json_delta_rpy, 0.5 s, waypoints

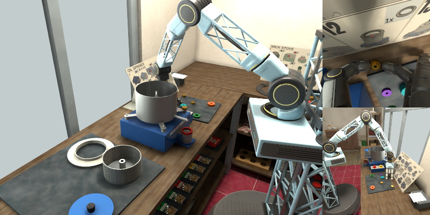R 631 -376 6, -4 -7 -100, -58 -81 8, 30, tips 0 -28 158, 30 119 162, 0 26 160, -30 123 158. Base. Camera 375 1023 755, 17 -87 -46, -98 -20 1

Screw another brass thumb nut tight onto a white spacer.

{"arm": {"position": {"x": 0.1, "y": -0.1, "z": 0.0}, "grip": 0.13, "thumb": {"thumb_x": 0.0, "thumb_y": 2.8, "thumb_z": -0.6}, "index": {"index_x": 0.0, "index_y": 5.6, "index_z": -5.6}, "middle": {"middle_x": 0.0, "middle_y": -6.1, "middle_z": -0.7}, "ring": {"ring_x": 0.0, "ring_y": 1.6, "ring_z": -2.5}}}
